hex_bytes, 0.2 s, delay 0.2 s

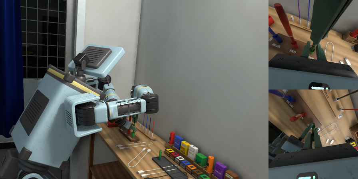R 51 538 1523, 0 100 0, 100 0 2, 9. L 51 600 1525, 66 56 51, 61 1 -80, 22. Base. Camera 678, 2 21 98, 100 -9 0

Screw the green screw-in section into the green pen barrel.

805803833800800800FFF800800800800800800CD9800800800
